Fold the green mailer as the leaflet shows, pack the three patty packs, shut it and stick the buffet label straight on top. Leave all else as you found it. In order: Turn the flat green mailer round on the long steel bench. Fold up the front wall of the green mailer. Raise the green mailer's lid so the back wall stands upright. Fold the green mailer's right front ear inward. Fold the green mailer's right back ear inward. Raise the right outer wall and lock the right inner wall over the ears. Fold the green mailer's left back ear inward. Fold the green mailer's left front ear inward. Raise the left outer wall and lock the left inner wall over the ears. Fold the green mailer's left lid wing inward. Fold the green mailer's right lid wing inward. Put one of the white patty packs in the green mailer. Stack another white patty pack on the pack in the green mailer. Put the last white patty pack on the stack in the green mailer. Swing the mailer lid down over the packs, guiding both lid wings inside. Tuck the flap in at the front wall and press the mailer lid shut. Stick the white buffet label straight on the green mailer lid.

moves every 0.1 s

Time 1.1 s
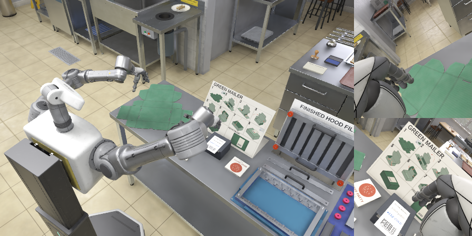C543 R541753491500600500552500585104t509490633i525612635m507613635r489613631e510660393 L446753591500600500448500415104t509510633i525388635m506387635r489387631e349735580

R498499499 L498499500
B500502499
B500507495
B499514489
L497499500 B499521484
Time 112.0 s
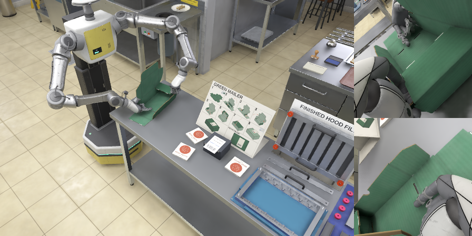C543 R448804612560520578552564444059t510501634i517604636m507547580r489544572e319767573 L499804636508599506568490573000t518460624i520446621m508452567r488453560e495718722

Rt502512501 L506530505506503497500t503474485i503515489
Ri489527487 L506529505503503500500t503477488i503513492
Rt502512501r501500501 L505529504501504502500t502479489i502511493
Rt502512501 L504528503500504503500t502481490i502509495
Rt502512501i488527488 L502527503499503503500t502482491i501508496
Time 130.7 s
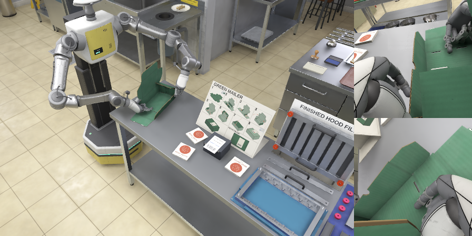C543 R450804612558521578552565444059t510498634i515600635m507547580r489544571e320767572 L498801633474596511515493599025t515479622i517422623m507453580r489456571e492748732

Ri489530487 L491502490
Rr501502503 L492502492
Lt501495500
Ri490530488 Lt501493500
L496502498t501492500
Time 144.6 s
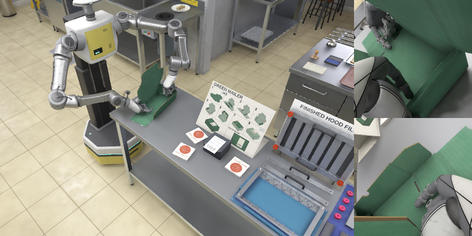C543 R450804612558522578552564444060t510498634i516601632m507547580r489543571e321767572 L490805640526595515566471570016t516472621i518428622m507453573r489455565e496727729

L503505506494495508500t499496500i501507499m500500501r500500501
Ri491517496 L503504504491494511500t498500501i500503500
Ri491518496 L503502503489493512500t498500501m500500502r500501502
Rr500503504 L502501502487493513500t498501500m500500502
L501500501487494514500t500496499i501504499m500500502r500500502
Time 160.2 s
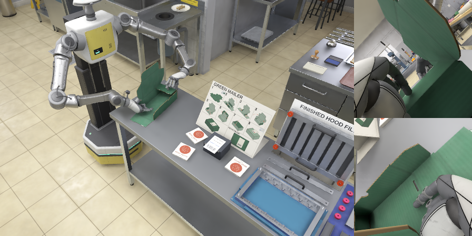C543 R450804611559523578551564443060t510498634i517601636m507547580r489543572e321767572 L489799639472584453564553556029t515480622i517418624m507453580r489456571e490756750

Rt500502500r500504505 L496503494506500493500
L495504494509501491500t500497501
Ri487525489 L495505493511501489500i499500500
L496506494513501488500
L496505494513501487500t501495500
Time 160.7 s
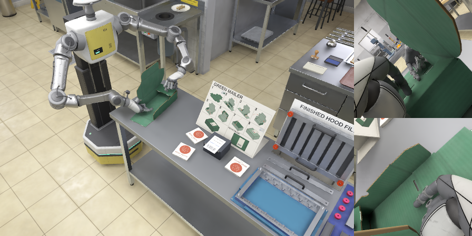C543 R450804611559523578551564443059t510499634i517602635m507547580r489543572e321767572 L488800638485592465571535561031t514483623i516418624m507453580r489456571e493746747

Ri487525489 L497506495513501487500t501494500i500499500
Rt500499500i486526489 L497506495513500487500
Ri486525489r500504504 L497505495513500487500t501493499
L497505496512500488500
Ri487525489 L498505497511500489500
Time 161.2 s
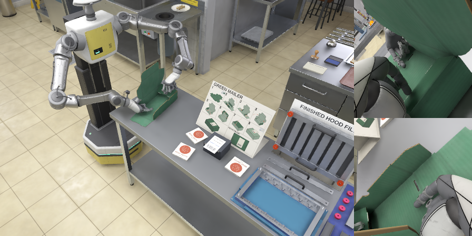C543 R450804611559522578551564443060t510498634i516602635m507547580r489544572e320767573 L488803637509599489575500566031t514482623i516417623m507453580r489456571e496732737

Ri487525490 L498504497511500490500t501493499i500501500
Ri487524490 L498504497510500491500
L499503497508500493500t501493499
Ri487525489 L499502497t502492499
Rr499503504
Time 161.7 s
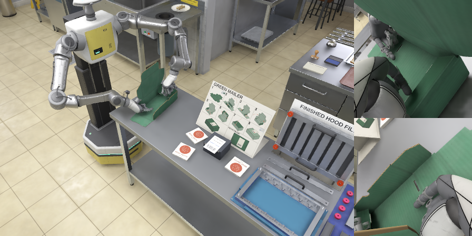C543 R450804611559522577551564442060t510498634i516601636m507547580r490544572e320768573 L488804637522598503574481564031t514482623i516418623m507453580r489456571e496724729

Lt502491498
Ri487526488
hold
Ri486526488
Rr500502504 Lt501493499i500501500
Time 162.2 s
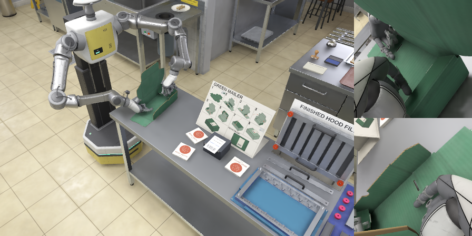C543 R450804611559522577551564443060t510498634i517602635m507547580r489544571e320768573 L489804638522598503574481564030t514482622i516418623m507453580r489456571e496724729

L499501497501500499500t501493499i501506499m500500499r500500499
L499502497502499498500t501489498i502511497m500500496r500500497
Ri485525489 L499502497503498498500t501481497i502516495
L500502498503499498500t502476495i503516495m500500497r500500497
Rr501503504 L500502498503499499500t502477495i501508498m500500497r500500497
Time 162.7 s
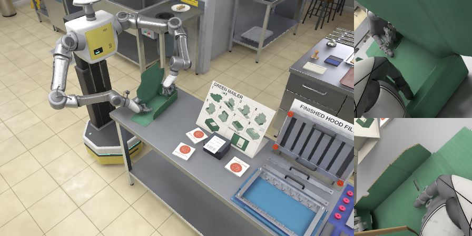C543 R450804611559522577551564443060t510498634i517602635m507547580r489543572e320768573 L489804638524597506573478565020t515478622i519432619m507453576r489456568e496723728

Ri485524489 L499503497503499499500t501484496i500500501m500500497r500500497
L498503497503499499500t500490498i498494503m500500497r500500497
Rt500501501 L498503497503499498500t500494499i498491503m500500497r500499497
Ri486524490 L498503497503498498500t500494499m500500497r500499497
L499503498503498498500t500490499i500499500m500500497r500499497
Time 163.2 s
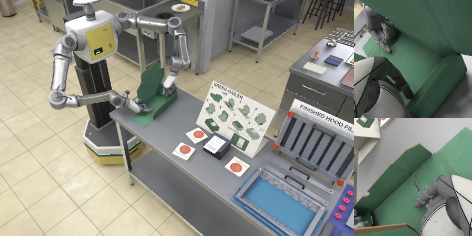C543 R450804611559522577551564443061t510497634i516602635m507547580r490543572e320767573 L490805638526596511571473566021t515477621i518426622m507453571r489455563e496721726

Rt500502500 L500503498503498498500t501485497i501507498m500499497r500499498
L501503499503499498500t501480495i502513495
Rr499502503 Lt501481495i502511496m500499499r500499499
L499503498t502479495i501510498m500499499
Rt500501500 Lt501484497i500502502
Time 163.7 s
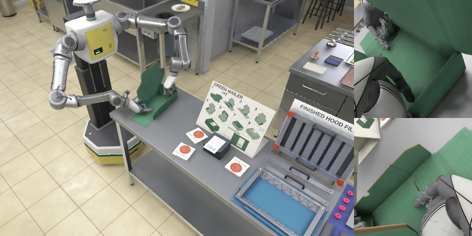C543 R450804611560522577551564442060t510499634i516601636m507547580r489543572e320768573 L491805639528595514569469566013t516473621i519436618m507452568r489454561e495720724

Ri486525489 Lt501489499i499496504r500499499
Lt501493499i499493503
Lt501492499
Rr500503503 Lt501492499
Ri486526489 Lt501494499i499498501
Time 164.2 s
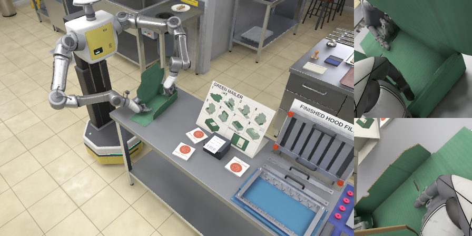C543 R450804611560522577551564442059t510499634i517601636m507547580r489543572e320768573 L491805639528595514569469566017t516474622i518431622m507451567r489453560e495720724

Lt501495500i499498501m500500501r500501501
Ri485526488 Lt501496500i500498501m500501502r500501502
Lm500501504r500501503
Rt500500499i485527487r501502503 Lt501492499m500501504r500501504
L500503498501499501500t502484496i501509496
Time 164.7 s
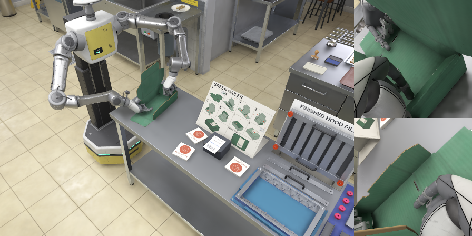C543 R450804611560521577551564442059t510499634i516601636m507547580r489544571e320768573 L490805639528595514569469566019t515475622i518428623m507452571r489454563e495720724

Ri486528487 L500504498501497501500t503474492i503518492r500501501
Rt500499500i486528486 L500504498502497501500t503469490i504522489m500500498r500500498
Rt500499501i486529486 L499504497502497501500t503471490i502514494
L497504496502497501500t503470490i502512496m500499497r500499497
Ri486530487 L497504496501497501500t503470489
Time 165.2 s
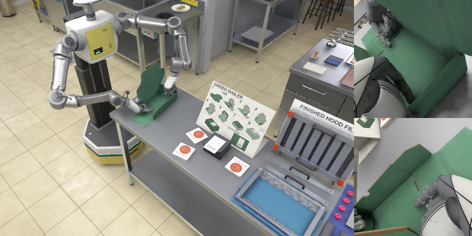C543 R450804611559522577552564442061t510497634i516601635m507547580r490543571e320768573 L491805639526595518566469569007t516470621i520440619m507452570r489455562e495720724

Lt503472491i503513493m500499498r500499498
Rt500502500i486530486r500502503 Lt503473490i503513492
Lt503473490
Lt503473491
Ri486531486 L496505497501500501500t503473491
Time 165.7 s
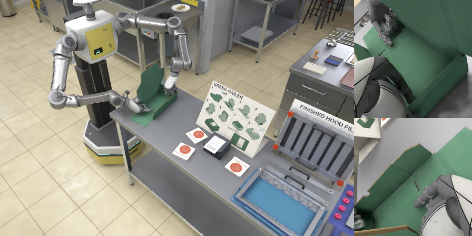C543 R450804611559522577552564443060t510498634i516602635m507547580r490544572e320768573 L491805639525595518565470570007t517469621i520442619m507451568r489454560e495720724

Rt500501501 L497504497497499505500t503473491
L497503497492497509500t503473491
L498503497490495511500t503473490
Ri487531485r500502502 L499503498489495512500t502473491i502511494
Rt500502500 L498503497489495512500t502473491
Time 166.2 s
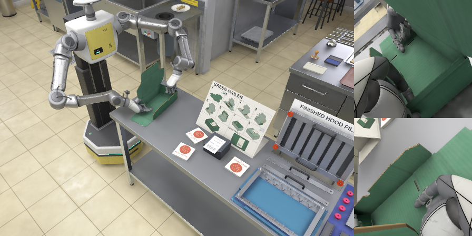C543 R450804611560522577552563442061t510498634i516602635m507547580r489544572e320768573 L491804639508600504563492578005t517468621i521443619m507451568r489454560e496727732

L498503497489495512500t502473491
L498504497489496512500t503474491i501511492
L498504497489496512500t502474491
Ri487530486 L497504497492497509500t502474491
Rt500501500r499502502 Lt502474491
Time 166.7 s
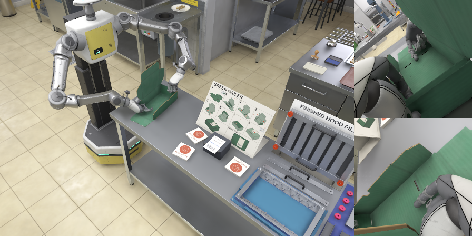C543 R450804611559522578552564443060t510499634i516602635m507547580r489544571e320767573 L492804639492599487556515581004t517468621i520443619m507451568r489454560e495738743

Ri487530487 Lt502474491
Ri486529487 Lt502475491
Rr500501503 Lt502474491
Ri486529487 Lt502474491
Lt502474491
Rr501501503 L496506495501500500500t502475491
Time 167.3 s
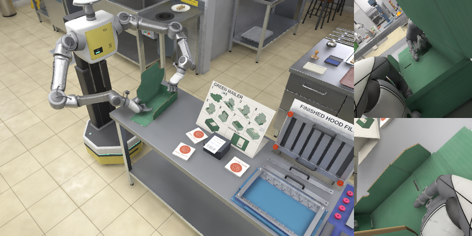C543 R450804611560521577551564442059t510499634i517601636m507547580r489543571e320768573 L492804639492599487556515581004t517468621i520443619m507451568r489454560e495738743

Rt500500499i485529486 L496509495504500498500t502475491
Ri485530485 L496511496506500497500t502475491
L497514497507500497500t502475492
Ri485529485r500502502 L498515498507500496500t502475492i502510494
Rt500500501i485527486 L498517499507500496500t502475491
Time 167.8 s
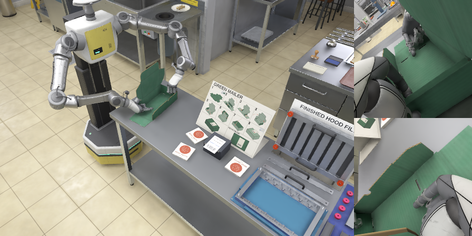C543 R450804612560521578552563443059t510499633i517602637m507547580r489543572e320768573 L491805638498600496556504583003t517467621i521444617m507450565r489454560e496734739

Ri485526486 L499518500508500496500t502476491
Rt500500501i485524487r500502503 L500521500508500496500t502476490
Ri486522488 L500523501508500497500t502476491
Ri486520488 L501524502508500497500t502477492
Ri486517489 L501524502507500498500t502477492
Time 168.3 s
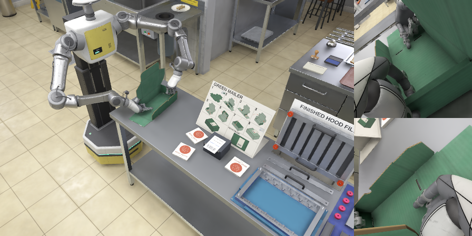C543 R450804612559521578552563443061t510497634i517601637m507547580r489543572e320768573 L492806638507599508555490583002t517466620i523445616m507451563r489454560e496728733

Ri486515489r500503502 Lt502477492
Rt500502500i486514489 Lt502477493
Ri486514489 Lt502477493
Ri486514489 Lt502477493
Ri486514489r500502504 Lt502477493
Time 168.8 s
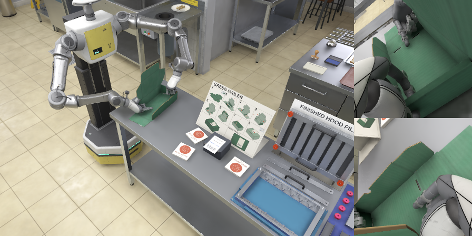C543 R450804612560521578552564443059t510498634i517600638m507547580r489544570e320768573 L492807638508599510555487583002t517466619i523445616m507451563r489454560e496727731

Rt500502501i486515489 Lt502477493
Ri486515489 Lt502477493
Ri486515489 Lt501479494i499507498
Ri485514489 L501522502498501502500t501482496i499504500
Ri485514489 L500523502494501504500t501485497i499502501
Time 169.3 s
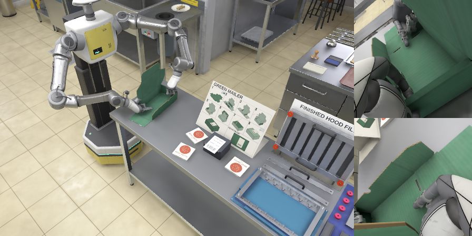C543 R450804612560521578552564443059t510498634i517600638m507547580r489543571e320768573 L492807638509599510555487582002t517466619i521444617m507451563r489454560e496727732

Ri485514489r500503504 L500522502492501505500t501486497i500500501
Rt500501500i485514489 L499523502491501506500t500487498i499499501
Ri485514489r500503505 L499523502490501506500t500488498i499498501
Ri485514489 L498523502490501506500t500487499i499498501
Ri485514489 L498523502490501505500t501487498i500498500
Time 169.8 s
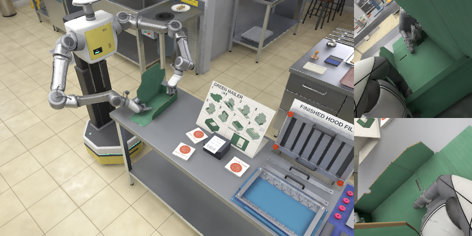C543 R450804612560521578552564443059t510499634i516600638m507547580r490543571e320768573 L491807637502600493557504582007t516470620i520444619m506451564r489454560e496734739

Ri485515489 L498524502490501505500t501486498i500498500
R502502499500500500500i485515489 L503502499504500499500t501485497
Ri485515489 Lt501485497
Rt500501499i488514489 L501504497502499500500t501485497i500503500
Ri490514490r499502502 Lt501486496i500504500
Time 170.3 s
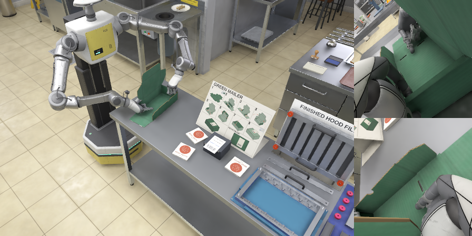C543 R451803611560521577553562442059t510499634i512602637m507547580r490545574e320769573 L492806637503600494557503582005t517467622i520442619m507450566r489454560e496733739

Ri491514490r499501501 L497504502t501485496
R499509503503500503500t500499500i492513491 L496507501497500502500t501486496
R499517505504500506500i493513491 L491517501492500504500t501487496
R499523509505500507500t500499500i494513491r500500499 L489524502488500505500t501486496
R501524511505500507500t500499500i495514491r500499499 L490524502491501504500t501485496
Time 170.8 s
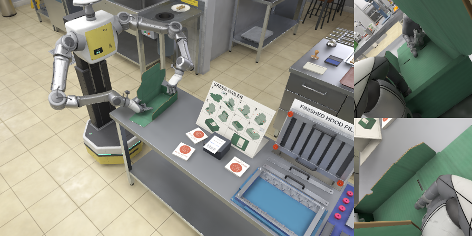C543 R451803612560520578552564443059t510499633i514600637m507547580r488545574e320769573 L491806637500599484557514581006t516470622i520445619m507450565r489454560e495738744

R503523509r501500499 L494523501t502483496i500499500
Ri494518490r501500500 Lt502482495
L496522500500500502500t502482495
Rt500501501i494520495r501501502 Lt502481496
Ri494521496 Lt502481496i500501500
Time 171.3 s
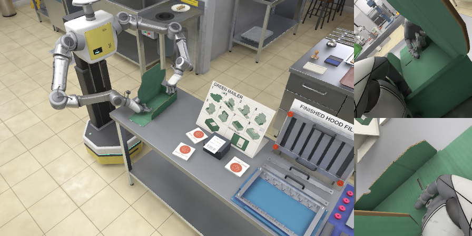C543 R451805612559522578551565443059t510497633i515597632m507547580r489542570e322768573 L490806637499598482557516581008t516472622i520444619m507450565r489454560e495740745

Rt500503501i494522496 Lt502481496
Ri494524495r501502503 Lt502481496
Rt501505501i494525495 Lt502481496
Rt501506501i495526494 Lt502482496
Ri495526493r501503503 Lt502482496
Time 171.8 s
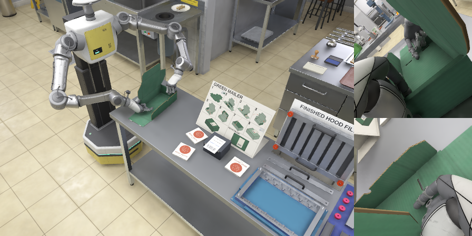C543 R451804612559522578551565443061t510496633i516599636m507547580r489542570e322768573 L490806637500598482557515581008t516471622i520445619m507450565r489454560e495740745

Rt501506501i494526492 Lt502482496
Rr501503504 Lt502481496
Ri494527491 Lt502481496
Lt502482496
Ri494528490 Lt502482496
Rr501503504 Lt502482496
Ri494529489 Lt502482496
Ri494530489 Lt502482496
Ri494530488 Lt502482496
Ri494531488 Lt502481496
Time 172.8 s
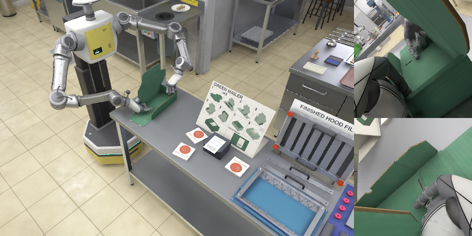C543 R451804613559522578552564443059t510499634i516600636m507547580r489543571e322768573 L490806637499598482557515581008t516472622i520445619m507450565r489454560e495740745

Rr501503504 Lt502481496
Ri494532488 Lt502482496
Lt502482496
Rt500503501i494532487 Lt502482496
Rt500502501i494533486 Lt502482496
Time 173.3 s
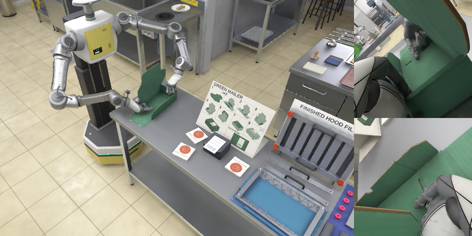C543 R451804613559521578552564443059t510499634i516600637m507547580r490543572e322768573 L490806637499598482557515581008t516472622i520445619m506450565r489454560e495740745

Rr500503504 Lt502482496
Ri494532486 Lt502482496
Ri495530487 Lt502482496
Ri494529487 Lt502482496
Ri494528488 Lt502482496
Ri494526488 Lt502481496
Ri494524489 Lt502481496
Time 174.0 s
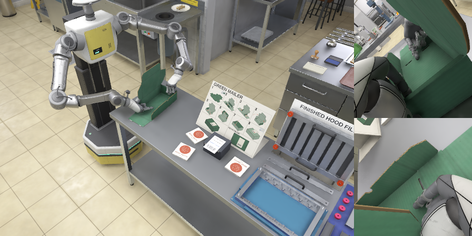C543 R451804613559521578552564444059t510498634i517600637m507547580r489543572e322768573 L490806637499598482557515581008t516472622i520445619m506450565r489454560e495740745

Rt500503500i494522490 Lt502482496
Ri494520490 L503504499500500501500t502482496i500499500
Ri495518491r501503503 L501507501t501487498i499495502m500499504r500501503
Ri494517493 L499511501498500503500t500497499i498487504m500502509r500503507
Rr500505504 L498508503t499503500i497483504m500505511r500503508
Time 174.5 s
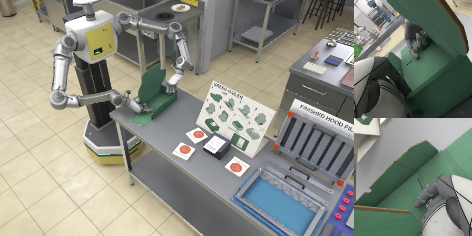C543 R451804613558523578551565443061t510497633i517600634m507547580r490543570e322768573 L491806637499598481557516581008t516469623i519439621m507450566r489455563e495740745

Rt501505501i493519495r500505505 L500502503t499504499m500503513r500502507
R500520505i493519495 L501491504m500501513r500500505
Rt501506501i493520495r500504506 L501481504501500501500m500499512
L500474503504500501500m500499507
Ri492521495r500504507 L497475503507501502500m500499501
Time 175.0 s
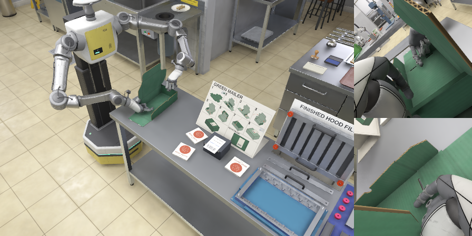C543 R451804613559522578551564443060t510498634i517601634m507547580r490543570e322769573 L490797639497599485557514581017t516473622i517426624m507453583r489457571e496734747

L491482498508502503500m500500498
Ri492521494r500505506 L486489490507503503500
L480496480504503502500
Ri491522492 L477501473502503501500m500500499
Ri491523491 L479511474
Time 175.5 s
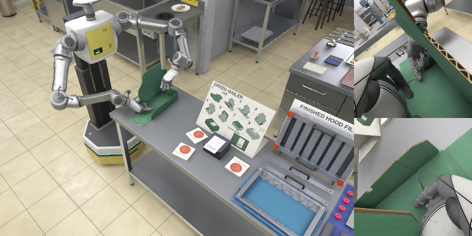C543 R452804613559522577551564443058t510500634i517601636m507547580r490543571e322770574 L481793631493600493561510579017t516473622i517426624m507453580r489457571e496729737

Rr499505506 L485518480500501501500
Rt500503501i490523491 L493514490
L499506497499500500500
Rt500502500i489524490
Rr500505506
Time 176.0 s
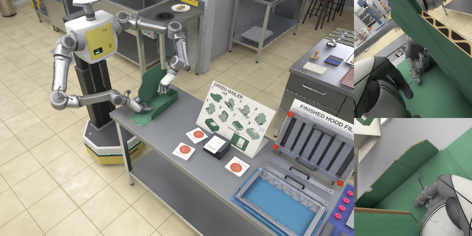C543 R451804613559522577551564443059t510500634i518602636m507547580r489544571e322770574 L477797628493599493561510579017t516473622i517426624m507453580r489457571e495732731

Ri488524490 L502501500
Rt500501500
Ri487524490 L502501501
L503502501
Rt500499500i487525489 L503502501
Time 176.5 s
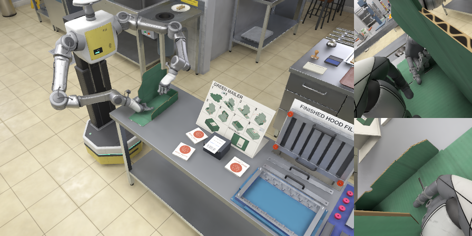C543 R452804613559521577551564443058t510500634i518602636m507547580r489544571e322770574 L478797628493599492561510579017t516473622i517426624m507453580r489457571e495732732

Ri486525489
hold
Ri486525488
L501506499
Ri485526487 L503520497500501500500
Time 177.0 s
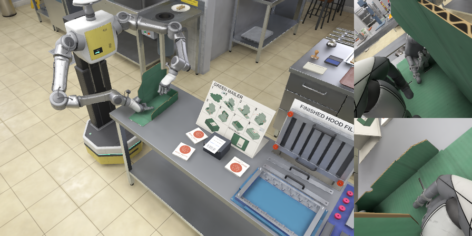C543 R451804613560521577551564443059t510499634i517601637m507547580r489544571e321770574 L478798628493599492561510579017t516473622i517426624m507453580r489457571e495733732

Ri485527486r500504506 L504533496501502499500
Rt500499500i485526486 L504536496
Ri485524487 L503532497500501499500
Ri486522488 L502526498500501499500
Ri486519488 L502521500
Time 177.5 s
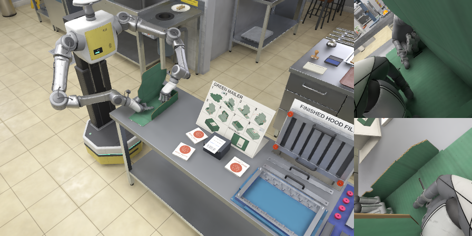C543 R452804613560521577551564443060t510498634i517601637m507547580r489543572e322770574 L479813627494600494563509577017t516473622i517426624m507453580r489457571e493742728

Ri486517489 L501517500
Ri486515489 L501518500t499503502i499497500
Ri486514489 L501518500t499504503
Ri486514489r500505505 Li499496501
Ri486514489 L501518500t499505504i499496501
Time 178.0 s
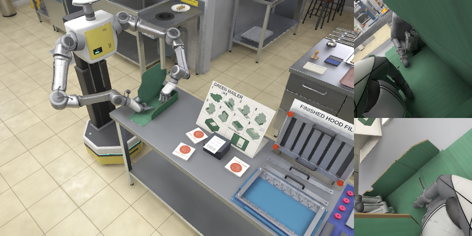C543 R451804614559521578552564443060t510498634i517601637m507547580r489543572e322769574 L479814626495600494563508577017t516473619i518426622m507453580r489457571e493743727

Ri486514489 Li499495502
Rt500501500i486514489r500504505 Lt499506505i499495502
Ri486514489 Li499495502
R499521502t499496500i485520489 Lt498507506i499494503
R497518501t499494500i485522488
R496514499r499504504 Lt498508506i499494502
R495511497t500499500 Lt498509506i499493502
R492509493t500501500
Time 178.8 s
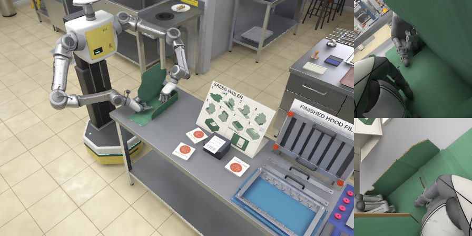C543 R451803614559520578552565445066t509493634i516604637m507547580r489546574e321769573 L480814627495600494563508577017t516472620i517423623m507453580r489457571e493742727

R485509482t500502500r500503503 Li499494503
R478509472r500501501 Lt498511507
R474510466i489520489r501500500 Lt498512507
R475510466501500505500t500497500i491520490r501499499 Lt497513506
R479508468499499504500t499495500r500498499e489464486
